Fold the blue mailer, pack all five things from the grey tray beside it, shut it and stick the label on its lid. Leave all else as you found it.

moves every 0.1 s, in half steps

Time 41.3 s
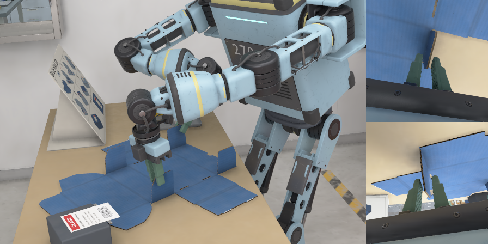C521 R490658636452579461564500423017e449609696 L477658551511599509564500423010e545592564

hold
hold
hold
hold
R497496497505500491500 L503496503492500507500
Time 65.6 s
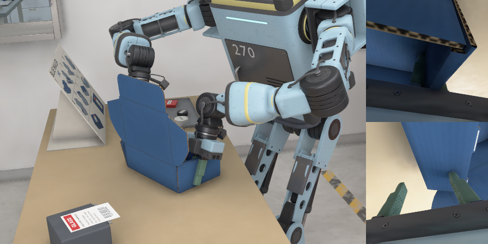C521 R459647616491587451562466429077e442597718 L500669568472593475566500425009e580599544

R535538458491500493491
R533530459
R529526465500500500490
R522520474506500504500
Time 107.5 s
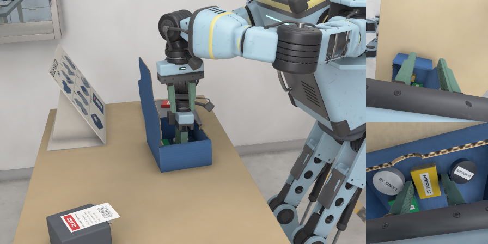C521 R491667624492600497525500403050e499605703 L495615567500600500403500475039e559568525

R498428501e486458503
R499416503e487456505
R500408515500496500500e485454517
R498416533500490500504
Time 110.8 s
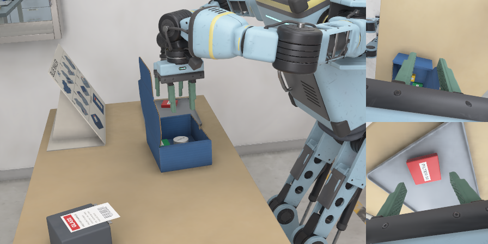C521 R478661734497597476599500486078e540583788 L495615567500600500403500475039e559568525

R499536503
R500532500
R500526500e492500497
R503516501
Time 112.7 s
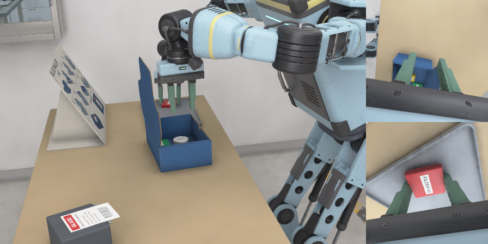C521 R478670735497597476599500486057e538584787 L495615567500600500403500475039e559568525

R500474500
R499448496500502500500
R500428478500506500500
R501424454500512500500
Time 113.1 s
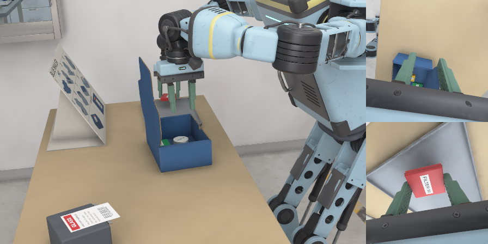C521 R478661733496597476599500484057e540582788 L495615567500600500403500475039e559568525

R501442426500520500500
R503464402500526500500
R503478392500528500500
R501480392498528501500
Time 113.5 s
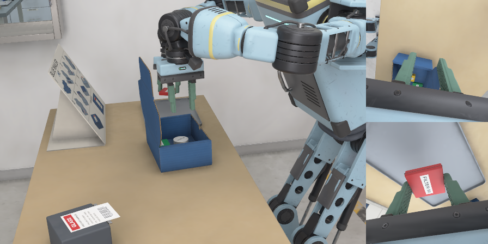C521 R479651714492597478594500467057e533584784 L495615567500600500403500475039e559568525

R503480393497528499500e437510454
R503480393498528501500e431506443
R503480392500528500500e430514435
R503482393500530500500e430518426
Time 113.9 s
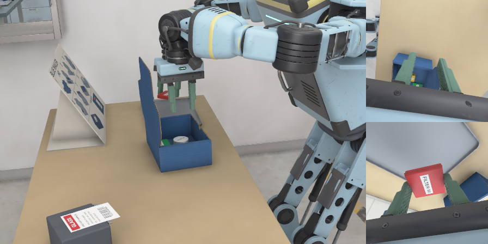C521 R479647694488597479587500451057e518586773 L495615567500600500403500475039e559568525

R503482392500530500500e431514417
R503488392500528500500e433512410
R503494392498528501500e441514403
R503498393498530501500e447512396
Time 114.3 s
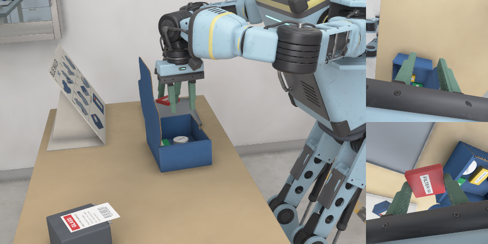C521 R480644667484597483573500431057e504589753 L495615567500600500403500475039e559568525

R505496391500530500500
R505500391500530500500
R502498390498530501500
R503500392498528501500
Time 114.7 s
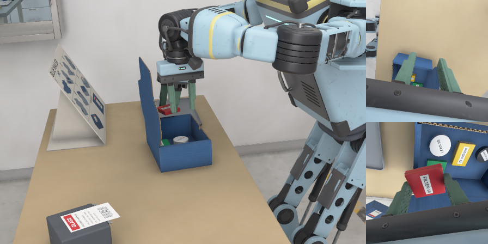C521 R481644643480597487555500417057e496592729 L495615567500600500403500475039e559568525

R505500393501528502500e490500381
R505500393500528500500e498496380
R505500391498530501500e507498379
R503508398498528501500
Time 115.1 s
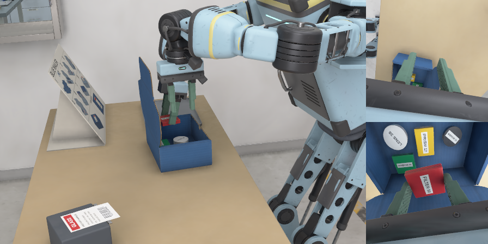C521 R483644620478597492536500407057e495592703 L495615567500600500403500475039e559568525

R500528423499520503500
R496554452499512503500
R494574479
R493578494
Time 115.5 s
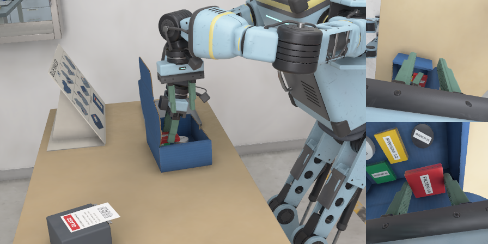C521 R483654608476597494525500403057e499597689 L495615567500600500403500475039e559568525

R494574500499500498500
R496562501e509524494
R498548501
R500534500
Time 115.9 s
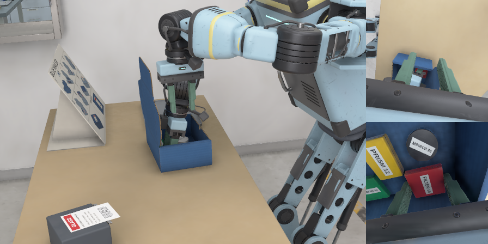C521 R482668608477597494525500403057e502603688 L495615567500600500403500475039e559568525

R500520500
R500506500500500500514
R500500500500500500511
hold
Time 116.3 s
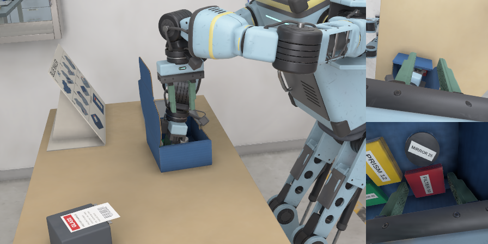C521 R482670608477597494525500403071e502605688 L495615567500600500403500475039e559568525

hold
hold
hold
R500480500 L495500504
R500458500 L490500508
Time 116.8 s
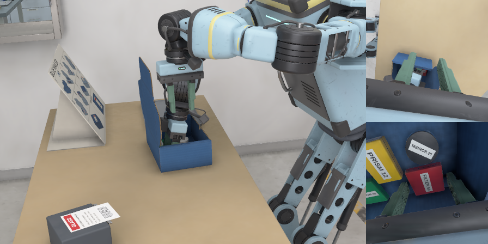C521 R482667608477597494525500403068e502604688 L494615567500600500403500475039e559568525

R500432500 L488500509
R501418502 L488500509
R498406507502496499500e483448511 L487500511501500497500
R499408520502488499494e481446523 L486500514
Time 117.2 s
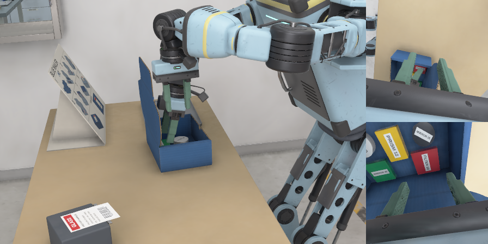C521 R482649609477597494528500404068e499596690 L492615569501600500403501475039e556568528

R496420545503472497500 L481500516
R495436571507456495494 L477500518
R494446588508446493495 L476498520
R495452592510442492494 L476498520499500498500
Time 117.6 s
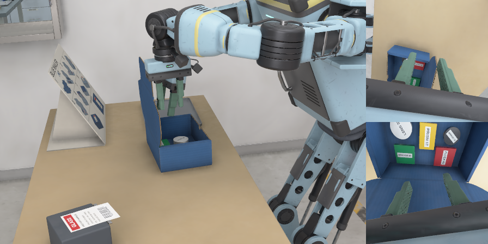C521 R481637622482598491553502415057e494588704 L487614573501600500403502475039e552568532

R493452593510440492495 L478498520
R495454592510440492494 L479500517
R494452595510440492500e503468585 L481500516502500499500
R494452595510440492495e507468579 L481500516
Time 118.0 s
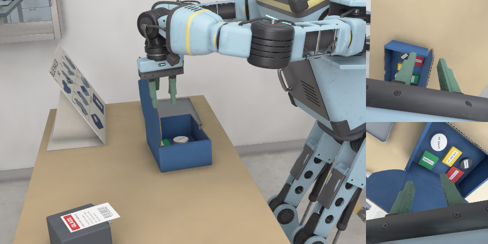C521 R479625644492599492587503451043e494582723 L482614577503600501403503475039e547568537

R491452594508440493500e511472573 L481498516
R487456587508440493500e512476564 L482498515
R466462567510440492500 L485500512499500498500
R447472540510440492500 L488500509
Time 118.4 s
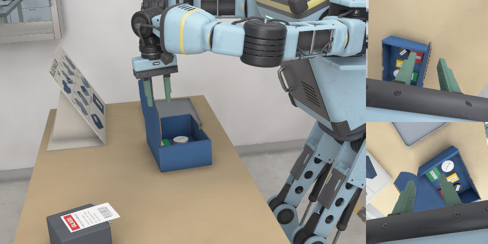C521 R474616661500600496600500494043e496577736 L479614580504600501403504475039e543568541

R430482508508448493500 L489498504
R426494486507458495497 L493500505
R438500479506470498500 L493502505
R457500483504480499500 L493500505
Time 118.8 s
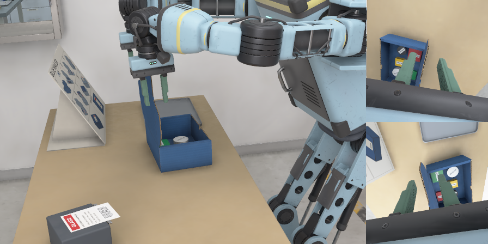C521 R461614659504600500598496521040e494575727 L477614581504600501403504475039e542568543

R477502492502490499500
hold
hold
hold
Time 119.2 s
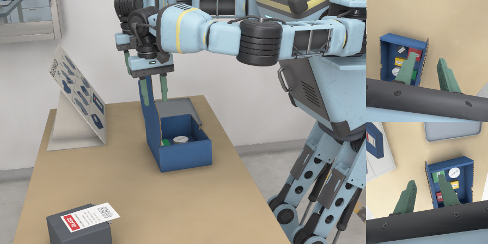C521 R459615658505600501597495525040e493574724 L477614582504600501403504475039e541568543

R499500498
hold
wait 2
R501514497501498502495 L501514502500502500496
R501528497 L503530501
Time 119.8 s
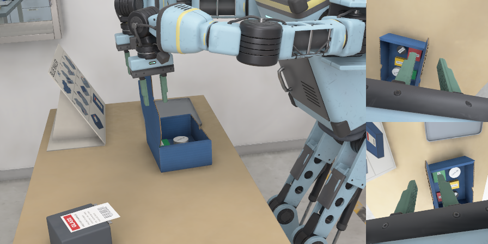C521 R459615657504600501597496525035e493575724 L477615582504600501403504475036e541568543

R501536497500500500495 L503536501500502500494e504512494
R502532499 L503532501e503508497
R502528499500500500495 L503528501500500500494
R501526502 L502526499500500500500
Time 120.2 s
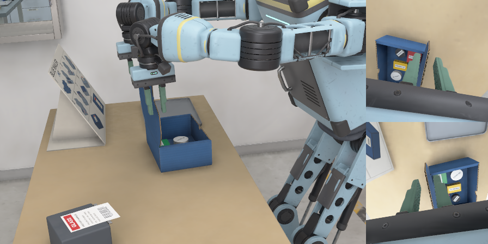C521 R459622657504600501597496525025e494578724 L477621582504600501403504476025e542571543

R500518500 L500518500
hold
hold
R501498502500500500494 L500498500500500500494
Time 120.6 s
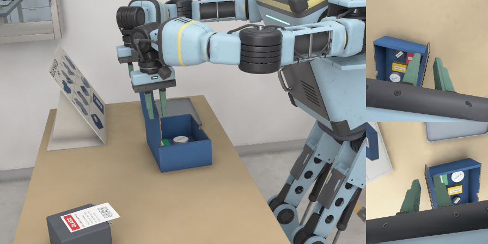C521 R459624657504600501597496525025e494579724 L477624582504600501403504476024e542572542

hold
R500500500500500500494 L500500500500500500494
hold
R500500500500500500496 L500500500500500500496
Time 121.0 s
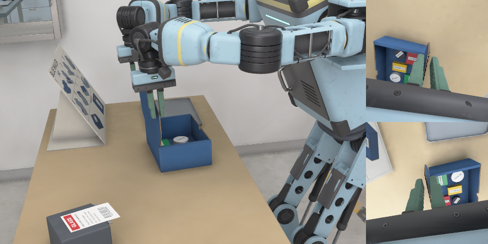C521 R459624657504600501597496525013e494579724 L477624582504600501403504476012e542572542

R500500500
R500500500500500500497 L500500500500500500497
hold
hold
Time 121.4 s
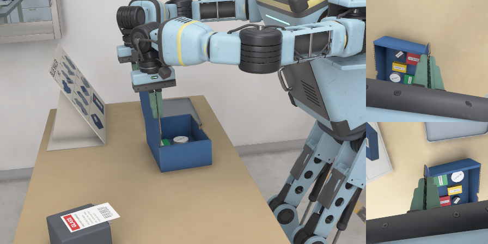C521 R459624657504600501597496525002e494579724 L477624582504600501403504476002e542572542

L500500500500500500497
R500500500500500500497
hold
L500500500500500500504
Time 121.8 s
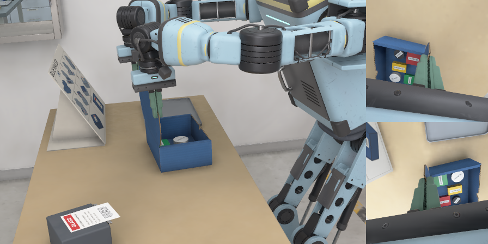C521 R459624657504600501597496525002e494579724 L477624582503600501403503476002e542572542

R502500499500502500504 L502500499500498500500
R509500501499514503500 L510500503500484500500
R516500502500528504500 L517500506499470503500
R523500504498540505500e502498523 L523500508498460505500
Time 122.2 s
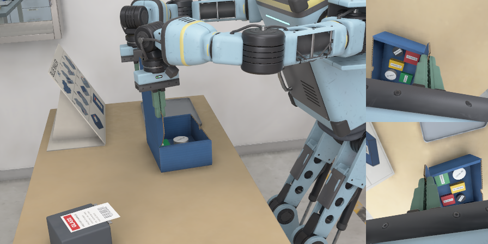C521 R461624657502600501599498511002e494580726 L480624583501600500408501462002e543572541

R527500502498548505500e502498523 L526500511500452504500
R532502498498556505500e504502520 L527502515500444504500
R535502497497564508500 L530502521498436507500
R540504493493568509500 L531504524499432509500e512494487
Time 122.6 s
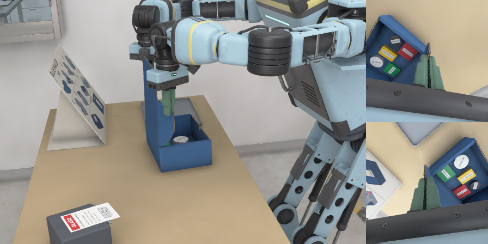C521 R468625657496600499595504469002e495580731 L486624586495600499432496426002e546572537

R541506488491568510500 L532506528500430511500e511494489
R539508485491566510500 L529508530503432512500e508498493
R537510484490566513500 L525510531503434514500e503502497
R536514482486564514500 L524514534505436517500e501506497
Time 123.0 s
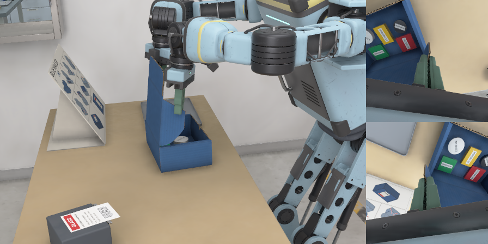C521 R476626655485599497568507427002e495581733 L492626592485599496477493403002e548571535

R536516482483560517500 L524516534504440522500
R534518482480554521500 L521520532506446526500
R532520483481548523500 L521522531506452528500
R530524484480540525500 L521524526507460529500
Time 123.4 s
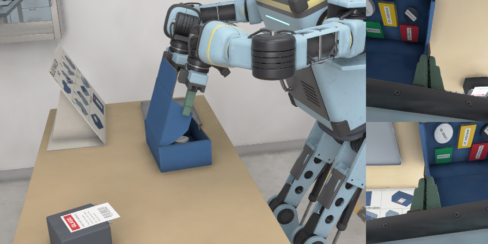C521 R483630652470595492536504407002e496586733 L496629598469595492514496401002e548574534

R529526486479530528500 L520528522504468533500
R528532494480520531500 L520534518501480536500
R525536499484510536500 L523538515496490538500
R524540501489504539500e507536495 L521542511492496540500e492538512
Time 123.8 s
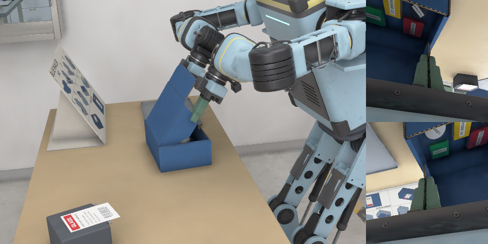C521 R488636651446583486520496402002e497594733 L500635602446583486531503405002e548581535

R520540501489500539500e508536493 L518544508491500538500e491542516
R515538500492498535500e508538493 L515540505490502534500e490544519
R513534501493498531500e509538490 L513538506490502530500e491546521
R511526500495498526500 L509530505492502524500e492538518
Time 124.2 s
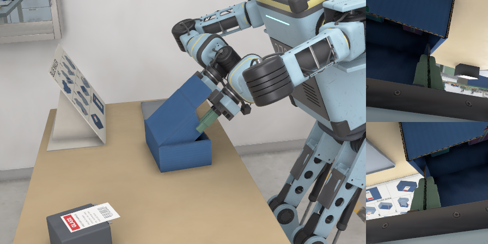C521 R492644652426565481520494402002e499601732 L503643603426564481530506405002e546590538

R506520500497498519500 L505524502494502517500e495528515
R502512499503494512500 L503516501492504507500
R499504503509492505500 L501508497489506500500
R498500501510494503500 L501504497490506497500
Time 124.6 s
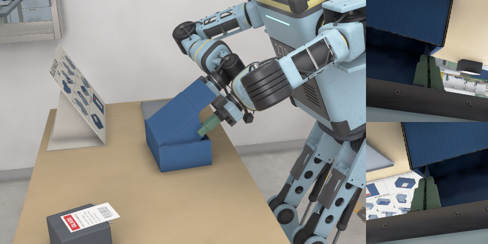C521 R492647652421557479524497403002e500604732 L504646602420557479527502404002e545593540

R500500500509494501523 L501504497492506497523
hold
hold
R498500501
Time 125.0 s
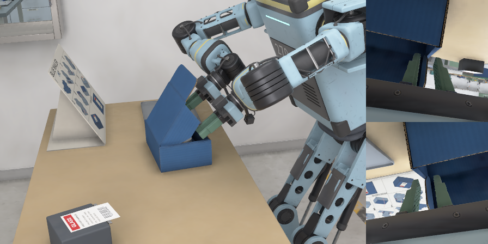C521 R492647652421558479526500403025e499603731 L505646602421557479525500403025e545592540

hold
hold
hold
R512492504503500490500 L517486504505500485500
R524484506505500481500 L534474504505502470500
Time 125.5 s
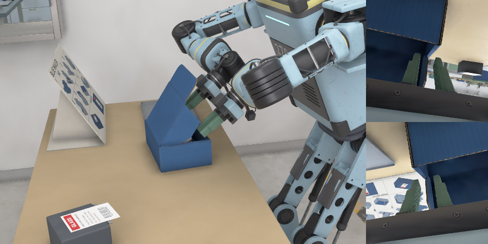C521 R494646653424562480526500403025e499603732 L507644603425563481525500403025e546591539

R532480500505500474500 L528474483496520463500
R540482493506500472505e492488480 L509480458490538463496e558422430
R547482482508500471500e489490461 L496480441487550466500e580416424
R552482473509500469504e489492451 L493482438484554470494e583426433
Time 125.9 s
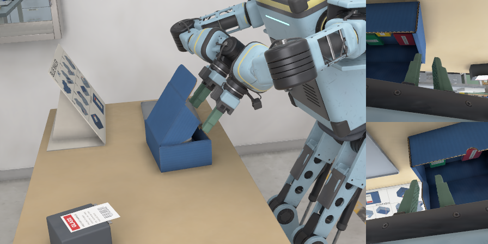C521 R503642651438577483526500403033e498600728 L509640594440580494495488401019e556577527

R555480470510500466500e486478443 L481484445487556473497e572440453
R552476469510500466505e482454443 L466484457492556473494e551444471
R547472471508502467500e482442449 L449484473497554475494e521448494
R541472473507502469500e487442460 L435484487501550480500e494460511
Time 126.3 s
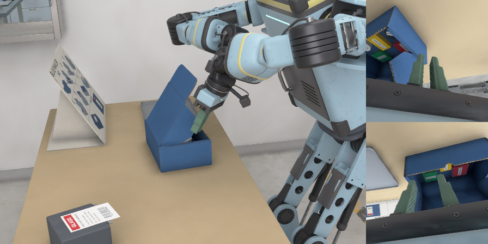C521 R514636644459591489525500403038e495592716 L500636586456589510454488412012e567565520

R534470478506500472504e490442469 L429486495503548481496
R527462481506500472500e493438477 L428486498503548481500
R524456480508500471505e495452481 L425486501505548481497
R520450479507500469500 L424492515505550481500e433526548
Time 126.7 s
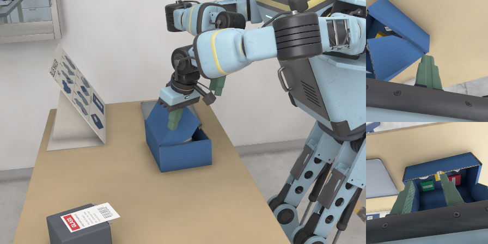C521 R520627640479598495525500403047e493580710 L484633585476594525426498433000e559562526

R515450479507500469505 L426504531503550481500e420540564
R509448479508500467500e500466485 L435520553502546484500e414540581
R504446477508500467504e500454485 L444534571499538487500e417538595
R489450477506500472500 L452540581496532491500e424538603
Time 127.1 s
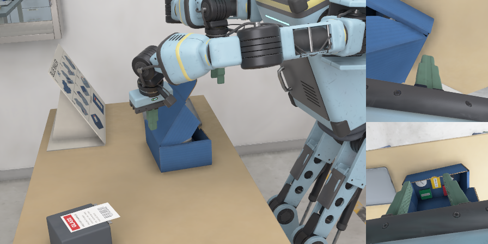C521 R522617636500600500525500403056e493573707 L472637595494595531410509457000e542570542

R472462479506500476500 L457546581496528491500e433540610
R465470482505500479500 L462544579497522493500
R468478485504500483504e502488489 L468544573498516494500
R476482488504500488500e503484490 L476536559497510499500
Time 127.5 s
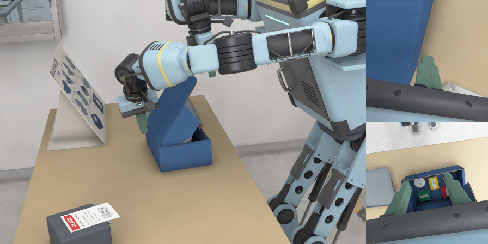C521 R515610631517598504526500403060e493571704 L463648614507595529404515474000e530579565

R481484490503500490500e502490493 L484530547498504501500
R487492494 L491518527
R495498498 L497508510
hold
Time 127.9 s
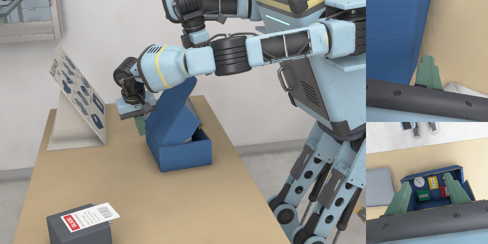C521 R513608630520598505526500403060e494570703 L462651619507596528404514475000e528583574

hold
R489498498503500490500e501490497 L504516499501500497500
R476498494504500483500e502484493 L507532502
R474504493504500483500e502492489 L510544503500500496500
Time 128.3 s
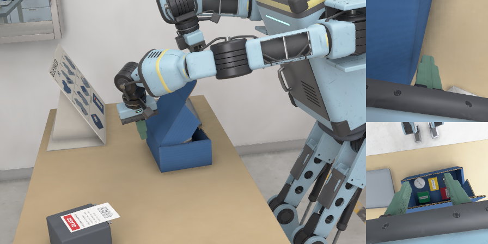C521 R510608629527596507526500403060e494568702 L463656619508595529404516475000e528585574

R476510494504500488500e501508491 L511542502500500496500
R481512497501500491500 L514528503
R486516497502502495500 L517518504
R490516497501500497500 L510506503
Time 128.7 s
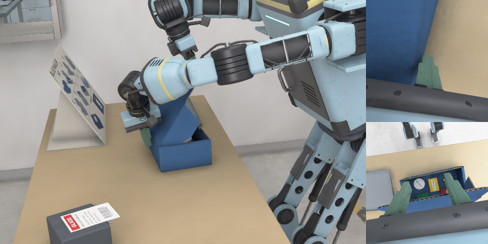C521 R506610629533594509525500403060e494570700 L466661620510595529405517475000e528588574

R497520499501500497500
R504524500501500497500
R510524503
R512524504
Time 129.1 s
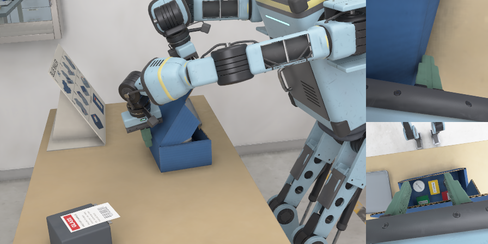C521 R507616629535593509526500403060e494573700 L466661620510595529405517475000e528588573

R512522504
R511524502498500501500
R512526504498500505500
R515530505499500509500
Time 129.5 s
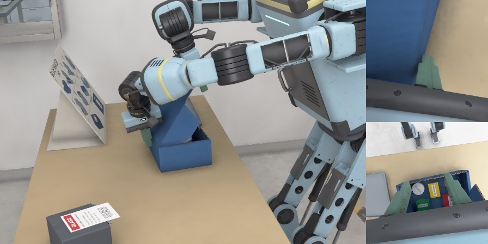C521 R510621629532594508526500403060e494576702 L466661620510595529405517475000e528588573

R517536504498500511500
R521554505496500517500
R524568506494500522500e500516515
R517570506494500524500e500516511
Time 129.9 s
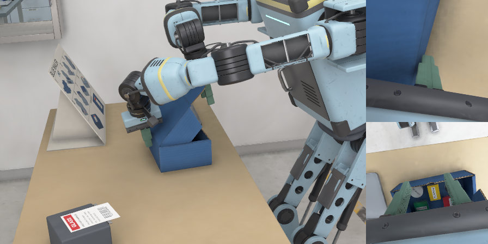C521 R514631630521598506526500403060e493579704 L466661620510595529405517475000e528588573

R505564502492500524500e500514506
R494564500495500526500 L503502501
R482562498495502526500
R472554494496502517500
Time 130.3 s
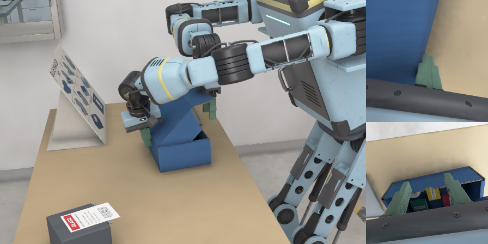C521 R514645630499600499526500403060e493582705 L466661620509595529405517475000e528588573

R463544493499502509500
R460530492499500509500
R460520492497500510500
R467514493497502510500
